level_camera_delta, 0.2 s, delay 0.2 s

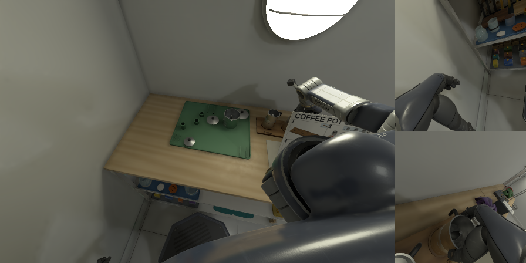R 531 542 509, 0 100 0, 94 0 35, 62, tips 15 7 124, 23 85 125, 6 84 125, -10 43 56, -22 42 51. L -377 857 -125, 0 100 0, 50 0 -87, 96, tips 15 12 123, 21 -106 124, 4 -106 125, -13 -107 122, -28 -104 102. Base. Camera 1458, 0 80 60, 100 0 0

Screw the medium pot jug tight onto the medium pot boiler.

R500506499501485501485t504546489i498474496m500476493r500500500l500500500 L500500500 B500500500
